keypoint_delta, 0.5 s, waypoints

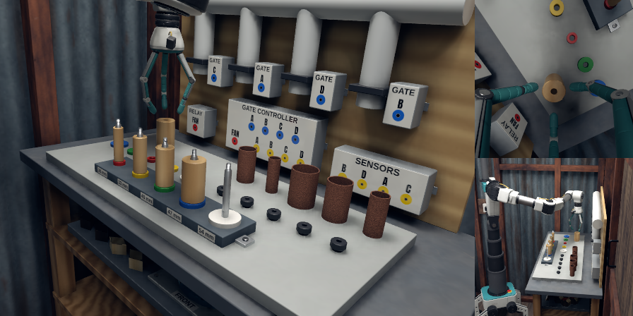R -173 212 989, 0 100 0, -97 0 23, 62, tips 0 -37 200, 32 19 199, -32 18 199. Base. Camera 1196, 2 32 95, 100 -7 0

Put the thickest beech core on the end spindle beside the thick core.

R500539500505500499496500501t500500500i500500500m500500500 B500500500
